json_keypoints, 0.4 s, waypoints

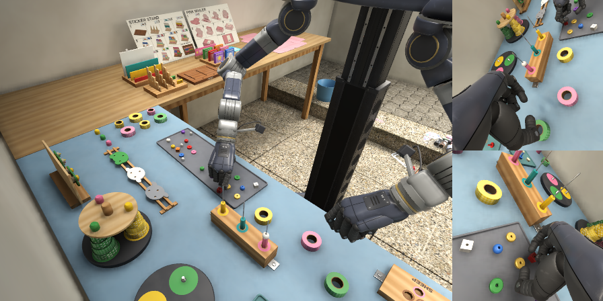R 489 -95 825, 2 2 -100, 80 59 3, 14, tips 18 26 106, 17 68 108, 6 43 74, -10 40 66, -22 39 59. L 472 279 942, 1 -2 -100, -66 75 -2, 13, tips 17 -27 107, 18 -66 108, 6 -44 74, -10 -40 66, -22 -39 60. Base. Camera 907 356 1444, -53 -58 -62, -74 67 0
{"right": {"points": [486.0, -97.3, 944.6, 474.7, -105.3, 824.2, 502.4, -84.8, 825.1], "thumb": [17.6, 25.9, 106.4], "index": [17.3, 67.5, 107.6], "middle": [5.8, 43.2, 74.1], "ring": [-10.3, 40.3, 65.7], "little": [-21.6, 39.2, 59.4]}, "left": {"points": [470.1, 281.3, 1062.4, 460.7, 291.3, 942.1, 482.7, 266.6, 942.9], "thumb": [17.3, -27.1, 106.8], "index": [17.8, -66.5, 108.1], "middle": [6.4, -43.9, 73.8], "ring": [-9.6, -40.0, 66.3], "little": [-21.5, -38.7, 59.8]}, "base": [0.0, 0.0, 0.000]}

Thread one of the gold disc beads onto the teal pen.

{"right": {"points": [486.2, -98.0, 923.8, 474.9, -106.0, 803.3, 502.9, -85.3, 804.4], "thumb": [17.5, 25.2, 106.8], "index": [17.2, 67.5, 107.6], "middle": [5.7, 43.3, 74.2], "ring": [-10.4, 40.5, 65.8], "little": [-21.2, 39.2, 58.9]}, "left": {"points": [470.3, 281.3, 1062.4, 460.9, 291.3, 942.0, 482.9, 266.6, 942.8], "thumb": [17.2, -27.2, 106.8], "middle": [6.4, -43.9, 73.6], "ring": [-9.6, -40.0, 66.5], "little": [-21.4, -38.7, 59.8]}, "base": [0.0, -0.1, 0.000]}
